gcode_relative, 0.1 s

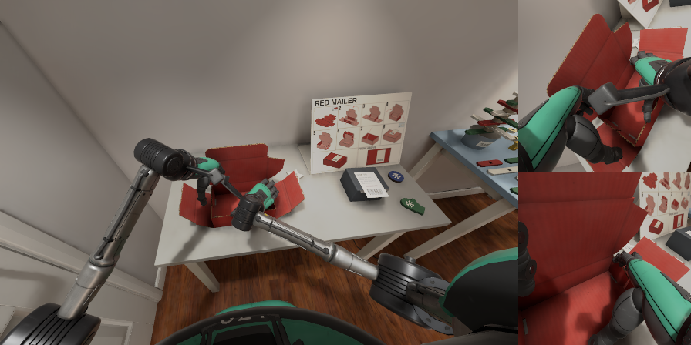R 459 -34 62, 36 27 -89, 64 -77 2, 96, tips 15 -37 106, 21 130 107, 3 131 107, -13 130 105, -31 125 83. L 430 75 171, -7 4 -100, -87 49 9, 73, tips 15 -3 124, 21 -91 126, 4 -91 125, -13 -92 121, -28 -92 108. Base. Head -8 46. Camera 97 -11 607, 66 -10 -75, -14 -99 1

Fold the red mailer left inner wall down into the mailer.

G4 P0
